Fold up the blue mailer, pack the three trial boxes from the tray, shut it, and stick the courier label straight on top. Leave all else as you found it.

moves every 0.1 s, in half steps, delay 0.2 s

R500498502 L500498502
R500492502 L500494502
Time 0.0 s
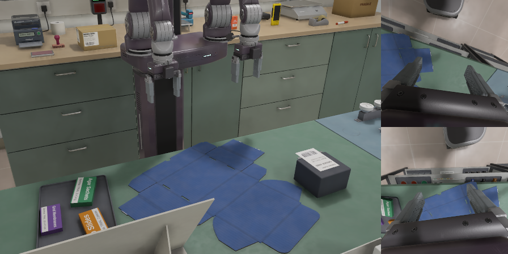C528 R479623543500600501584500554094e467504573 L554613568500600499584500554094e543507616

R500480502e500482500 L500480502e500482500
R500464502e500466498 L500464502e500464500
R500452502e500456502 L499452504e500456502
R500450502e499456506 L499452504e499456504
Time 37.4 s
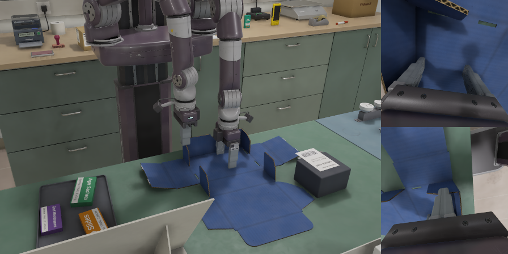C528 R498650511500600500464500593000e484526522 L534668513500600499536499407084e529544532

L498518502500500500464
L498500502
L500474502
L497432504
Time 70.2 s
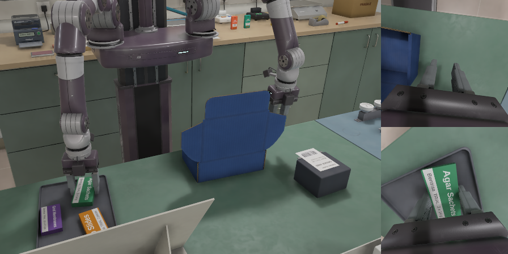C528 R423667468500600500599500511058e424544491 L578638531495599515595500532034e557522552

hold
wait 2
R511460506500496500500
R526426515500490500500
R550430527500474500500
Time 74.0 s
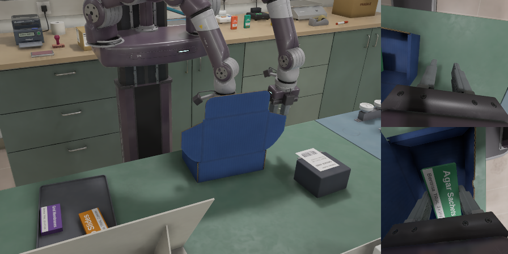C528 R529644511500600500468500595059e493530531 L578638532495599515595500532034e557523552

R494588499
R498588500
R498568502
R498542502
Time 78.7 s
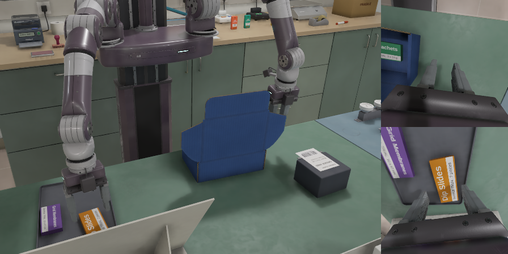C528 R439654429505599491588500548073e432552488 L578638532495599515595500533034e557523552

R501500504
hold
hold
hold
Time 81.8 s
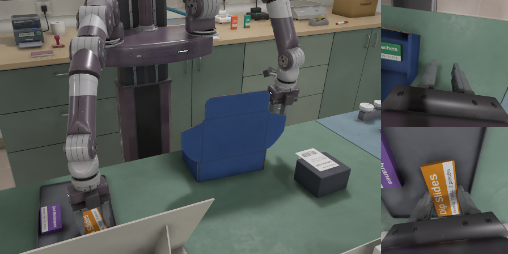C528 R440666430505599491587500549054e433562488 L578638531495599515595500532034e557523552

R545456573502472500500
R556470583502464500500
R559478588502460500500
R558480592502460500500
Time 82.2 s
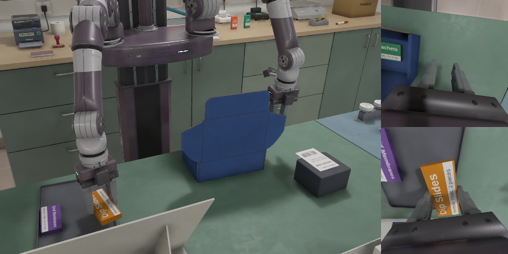C528 R447654441506599491579500561054e438541491 L578638532495599515595500533034e557523552

R558480592500460500500
R557482590500460500500
R558480592502460500500
R558480592502460498500
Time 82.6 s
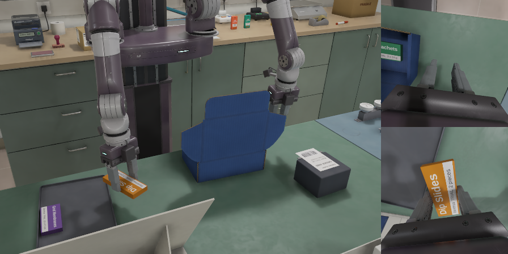C528 R460650460508599493558501582054e447530497 L578638532495599515595500532034e557523552

R557482590502460498500
R557482590502460500500e548472537 Le500502500
R559480590502460500500e547474543
R561482587502460498500e546480549
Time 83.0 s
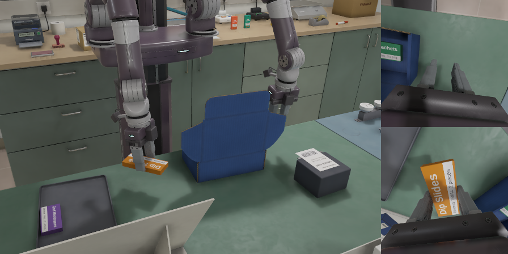C528 R472646479510599496531501595054e457523506 L578638532495599515595500532034e557523552

R566484583500462498500e548484549
R578488565500468498500e553492542
R591496549502472500500
R599500537502474500500
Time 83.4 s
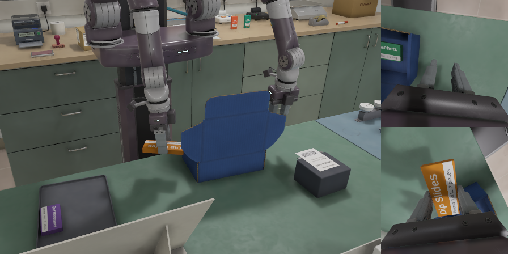C528 R486643497510599499504501600054e468519516 L578638532495599515595500532034e556523553

R602502533500476498500
R604500533500476498500
R602500533500476498500
R604500533500476498500
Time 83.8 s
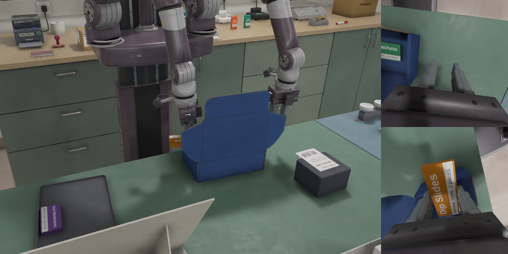C528 R507643505510600501485500599054e482523523 L578638531495599515595500532034e556523553

R598500530500478498500
R560500519500486498500
hold
hold
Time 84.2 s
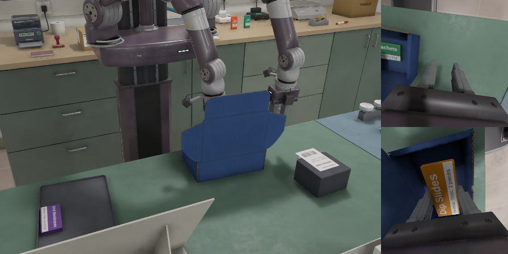C528 R528644511509600503469500595054e490528529 L578638532495599515595500532034e556523553

hold
R500496502500500498500
hold
R500514500
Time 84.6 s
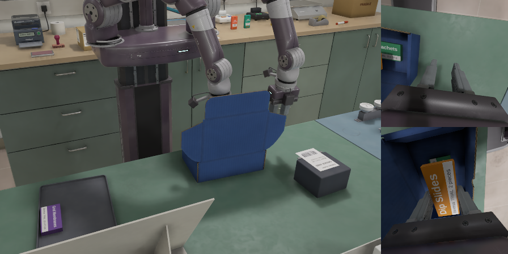C528 R529644511510599503468500595054e490528529 L578638532495599515595500532034e556523553

R498544498
R498566500
R498576500
R498568502
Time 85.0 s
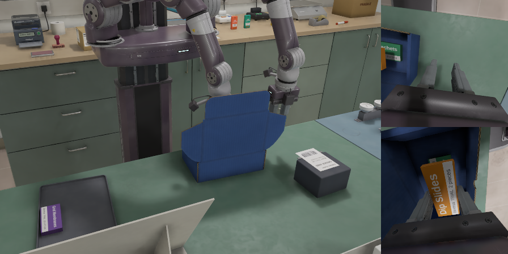C528 R529650511510599503468500595054e492536528 L578638532495599515595500533034e556523553

R498544502
R498522502
hold
hold
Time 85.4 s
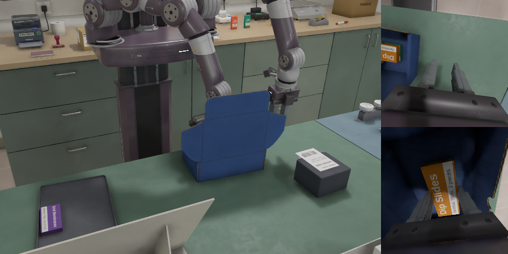C528 R529663511510599504468500595054e493546527 L578638532495599515595500532034e556523553

hold
R498500502500500500514
hold
hold
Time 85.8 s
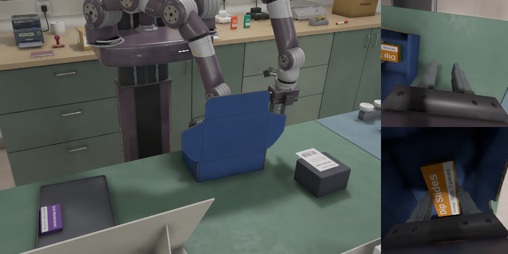C528 R529663511510599503468500595054e493546527 L578638532495599515595500532034e556523553

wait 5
R496498499
hold
R496498501
hold
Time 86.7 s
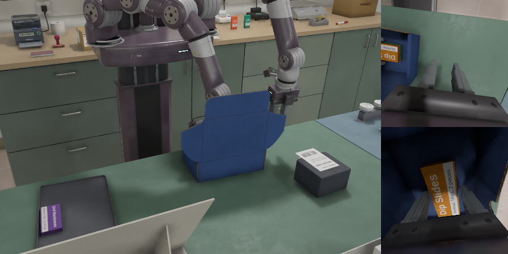C528 R529663511510599503468500595068e493546527 L578638532495599515595500532034e556523553

hold
R492454501
R484412499500502500500
R469408494500508502500
R451430489499516504500
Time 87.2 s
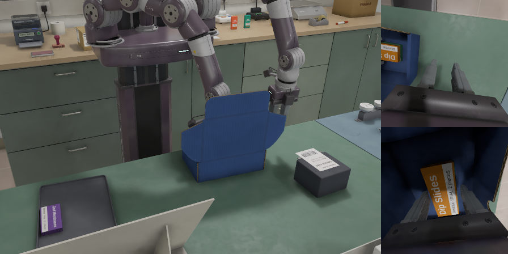C528 R528657511510599503468500595068e491537527 L578638532495599515595500532034e556523553

R426458480501528504500
R409480473501538506500
R400490469501542508500
R398492469501542508500
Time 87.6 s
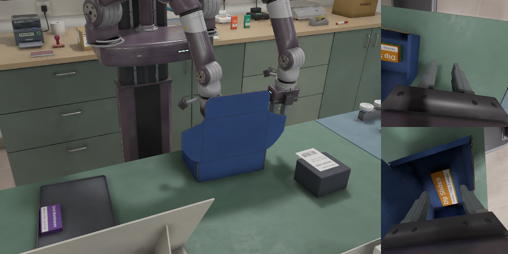C528 R516645508508600502484500599068e484524524 L578638532495599515595500532034e556523553

R394492468501544508500
R394492468501544508500
R397496463501540508500
R403500454499538506500
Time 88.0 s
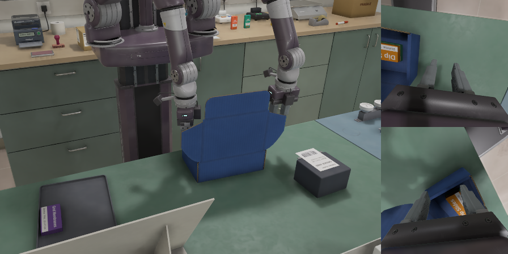C528 R494643501503600500515499599068e474520517 L578638532495599515595500533034e556523553

R407506444499536504500
R412508437500534502500
R412508435500532500500
R410508435498532502500
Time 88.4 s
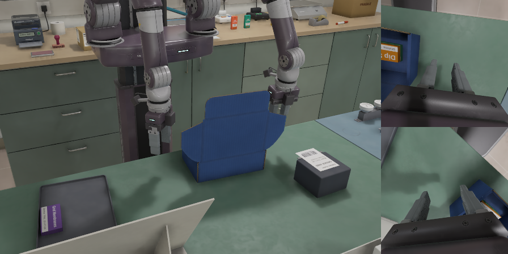C528 R475644490500600500542499591068e461520507 L578638532495599515595500533034e556523553

R414508435498530502500
R412510435498532502500
R414508435498532502500
R412508435500532502500
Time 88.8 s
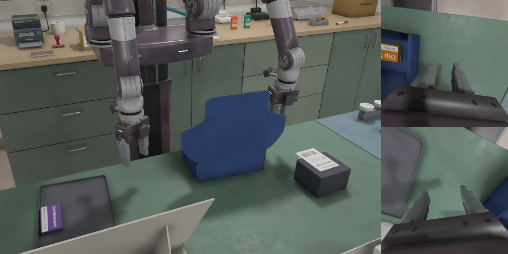C528 R456646476501600500562499579068e446524499 L578638532495599515595500533034e556523553

R412508437500532502500
R414508437498532502500
R412508435498532500500
R412508435498532500500
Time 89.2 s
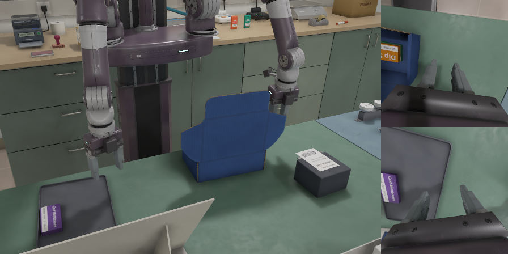C528 R438648462500600501579499562068e433530494 L578638532495599515595500533034e556523553

R414508437500532502500
R414512435500530502500
R418524438498522502500
R428532448498514502500
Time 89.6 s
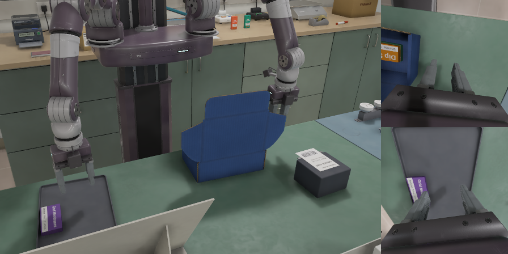C528 R420650448501600501591499542068e421540490 L578638532495599515595500532034e556523553

R455522469498508502500
hold
hold
hold
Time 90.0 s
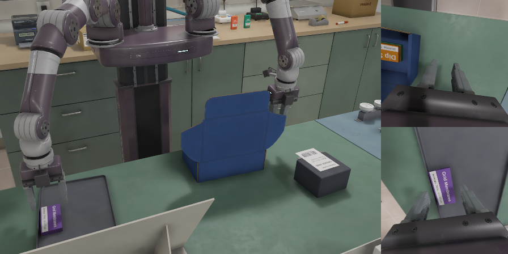C528 R408656439501600501594499533068e415550489 L578638531495599515595499533034e556523553

R500498500
hold
R500508500500498500495
R505526497500496500500
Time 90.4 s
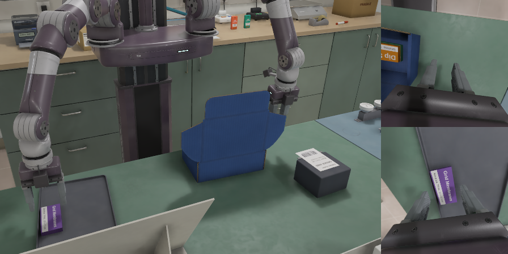C528 R408656439500600500594500533068e415550489 L578638532495599515595500532034e556523553

R507538497
R504536499
R502528500
R502520502
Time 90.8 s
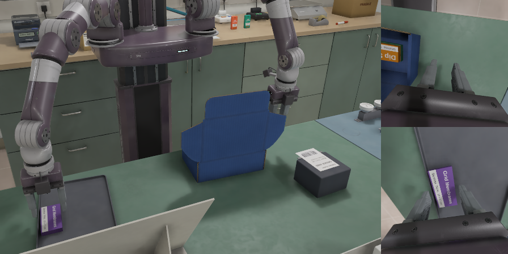C528 R409662438500600500594500535063e416559489 L578638531495599515595500532034e556523553

R500512502
R500502502
hold
hold
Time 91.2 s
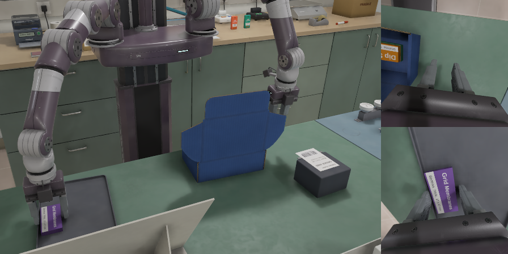C528 R409666438500600500594500534063e416562489 L578638532495599515595500532034e556523553

R500500502500500500497
hold
hold
R499500504500498500497
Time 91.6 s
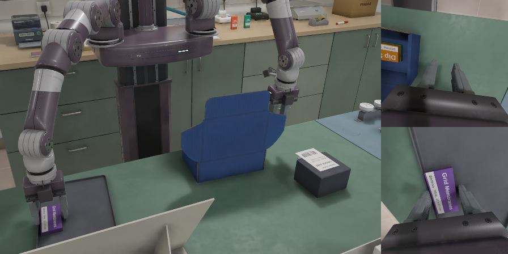C528 R409666438500600500594500535060e416562489 L578638532495599515595500532034e556523553

hold
R501500504500500500497
hold
R500498502500500498497
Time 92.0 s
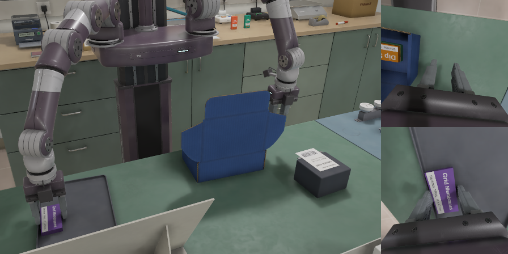C528 R409666438499600500594501535054e416562489 L578638531495599515595500532034e556523553

hold
hold
hold
hold
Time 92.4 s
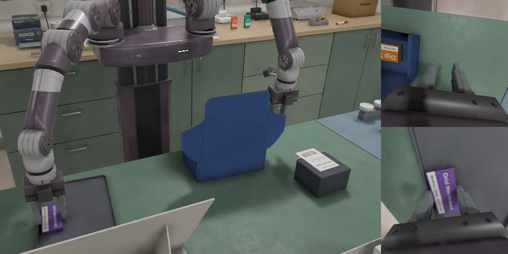C528 R409666438500600500594500535052e416562489 L578638532495599515595500532034e556523553

R512460510500498500500
R525426521500494500500
R548430537498484500500
R569456555500472500500
R579474565502466500500
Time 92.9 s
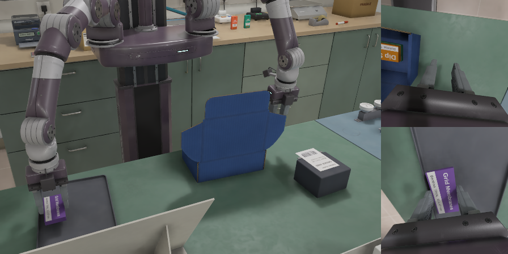C528 R414656442500600499591500541052e419546489 L578638531495599515595499533034e556523553

R583482566502464500500
R585484567500462498500
R585484569500460498500
R585484570500462500500
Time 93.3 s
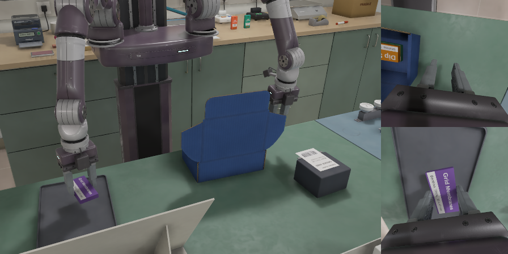C528 R432651456500600499577501563052e430534492 L578638531495599515595500532034e556523553

R585484570502462500500
R587484569502460498500
R587484569500462498500
R585484569500462498500
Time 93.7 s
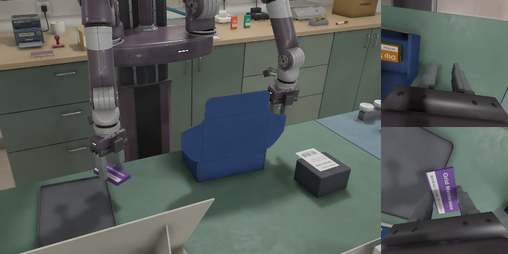C528 R450648470500600499556501583052e444527498 L578638532495599515595500532034e556523553

R585484569502462498500
R585484569502462500500
R585486570500462500500
R585486569500462498500
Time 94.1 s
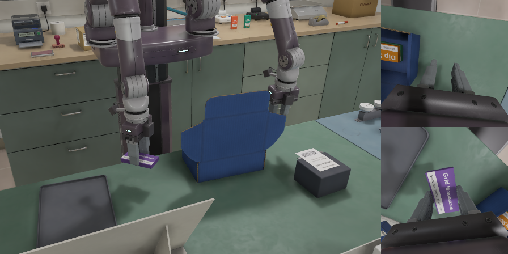C528 R468645485499600500531501595052e458522506 L578638532495599515595500532034e556523553

R588486563502464498500
R592492553502466498500
R600496543500470498500
R603500537500472498500
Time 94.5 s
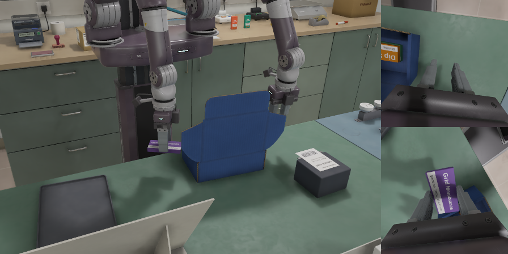C528 R487643498499600500504500600052e472520516 L578638532495599515595500532034e556523553

R605500536500472498500
R604502533500474498500
R604502533500474498500
R604502533500474498500
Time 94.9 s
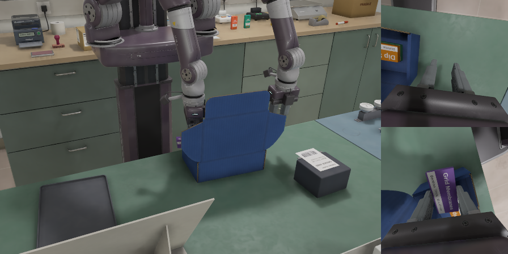C528 R510643505499600499484501599052e484524525 L578638532495599515595500532034e556523553

R596500530500476498500
R561500519500484498500
R521498508
hold
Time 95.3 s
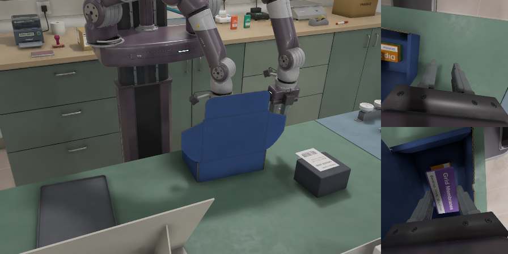C528 R528644511499600500469500595052e492531531 L579638532495599515595500532034e556523553

hold
R498536500
R498570498
R498566500e516556489 Le500502502
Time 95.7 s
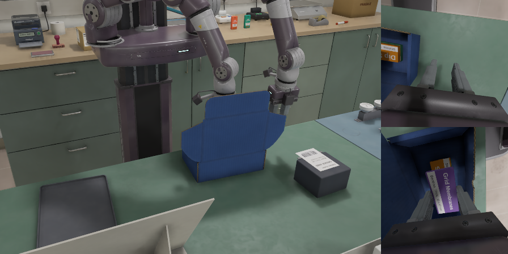C528 R529647511500600500468500595052e493533531 L578638532495599515595500532034e556523553

R498544502
R498520502500500498500
hold
hold
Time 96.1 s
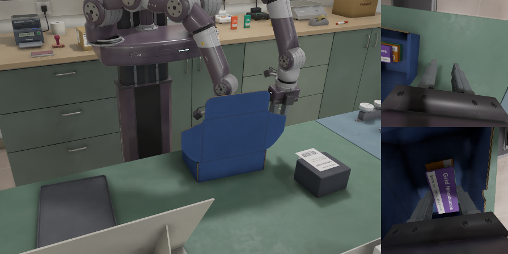C528 R529658511500600500468500595052e495542529 L578638532495599515595500532034e556523553

hold
R498498502500500500514
hold
hold
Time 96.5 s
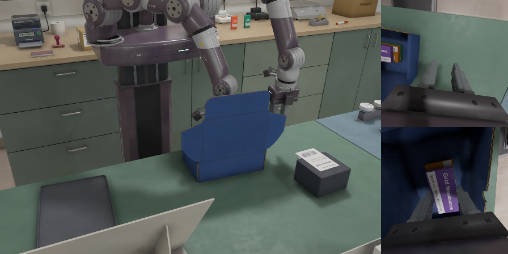C528 R529658511500600500468500595064e495542529 L578638532495599515595500532034e556523553

R498498500
hold
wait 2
R488458500 L493482493495528503500
R474416495e490462498 L487468483491554506500e492468499
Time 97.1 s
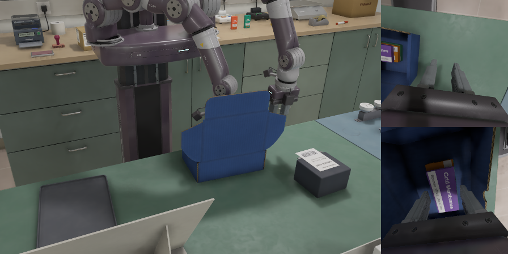C528 R529658511500600500468500595066e495542529 L578638532495599515595500532034e556523553

R458406486501500496500 L483462483489562506500
R443416477501500494500 L485462483487562506500
R434424470501500494500 L487460481487562506500
R432428463503500494500 L487462481489562506500
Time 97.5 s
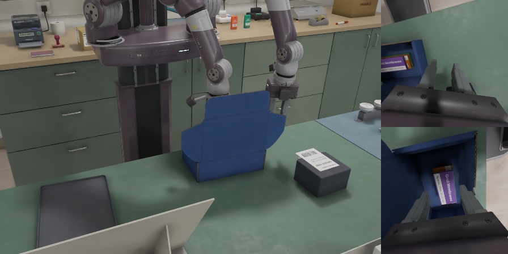C528 R521640508503600500468500595066e486525529 L576631528496600508599505489034e554516553

R428432462503500494500 L487464481489562506500
R426430462503500492500 L485462481489562506500
R424430462503500492500 L485462483487562506500
R430434461503500494500 L487462483487562506500
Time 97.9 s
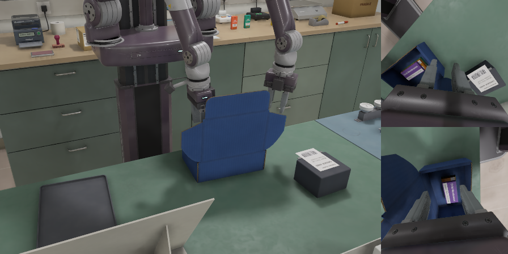C528 R507625500509600503468500595066e472510525 L573623523494600502583506445034e551510556

R447444454503500496500 L487462481489562506500
R470458442500500498500 L488464477489562506500
R501478427500500498500 L494474466491550506500
R523494421 L501480449493538505500
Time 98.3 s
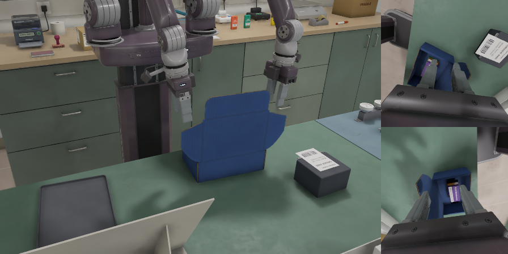C528 R496613489513599504468500595066e461503522 L571615519490599497549502413034e549506558

R520500447 L509492428495522503500
R505500483 L512500421498508502500
R498498502 L507500450
hold
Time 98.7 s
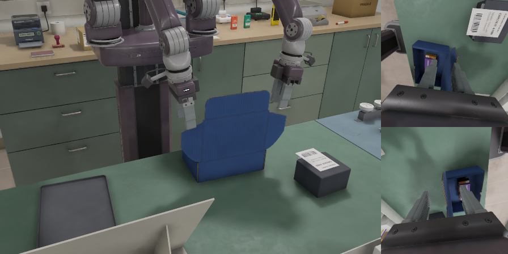C528 R500613478513599505468500595066e463508516 L573613504487599496531501405034e550511551

hold
hold
R500518500500500500464 L502520500500500500496
R500540500 L504540501
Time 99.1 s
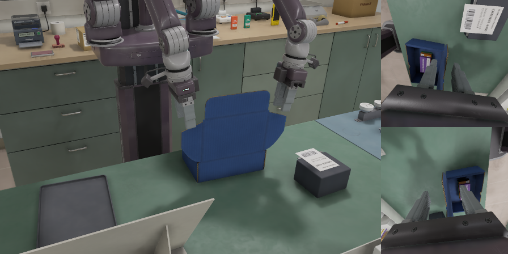C528 R499613478514599504468500595066e462507516 L573613503487599496532500405034e550512550

R500548500 L502548502
R500542500 L502542502
R498524502 L500524502
hold
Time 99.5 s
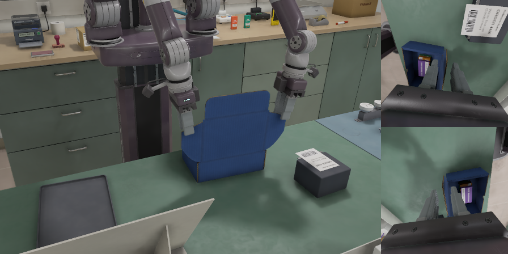C528 R500622478513599505468500595030e465514513 L574622502486599496532501405030e552519548

L497496504
hold
hold
hold
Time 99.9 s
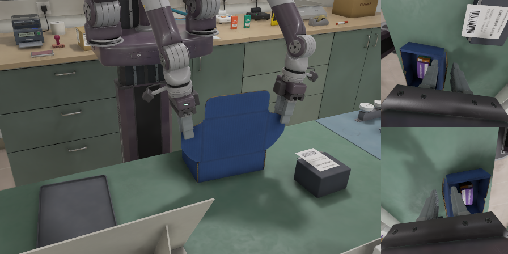C528 R500623478513599505468500595030e465514513 L574623503487599496532500405030e552519548

R498502502500500500470 L498502500498500500470
R497504504500502500500 L498502502498496498500
R496502509500520500500 L494500509500480498500
R497498518500538500500 L491498517500462500500
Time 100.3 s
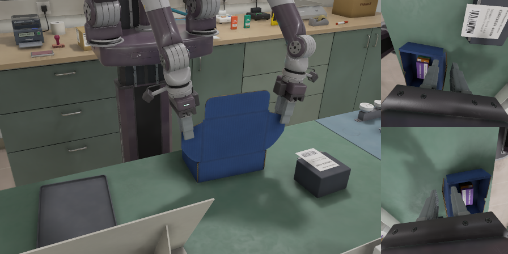C528 R500624478513599505469500595002e465514513 L574624503487599495533499406002e552519548

R498498524498554500500 L486498522500446500500
R499498526498566500500 L482496523502436500500
R503498529500570500500 L478496522502430500500
R507496530500570500500 L474496520502430500500
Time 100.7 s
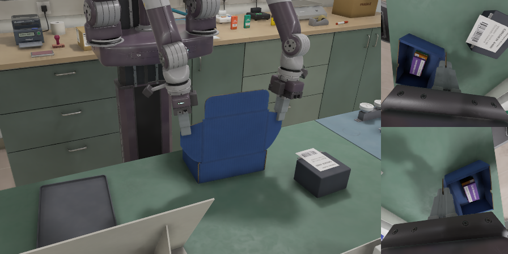C528 R499624482514599499506500600002e465511516 L572624506490599490565499424002e551515551

R509496528500568500500 L472496517502432500500
R513496527500568500500 L471496515502432500500
R516498525500568498500 L472496511502432500500
R518498524500570498500 L470498507502430500500
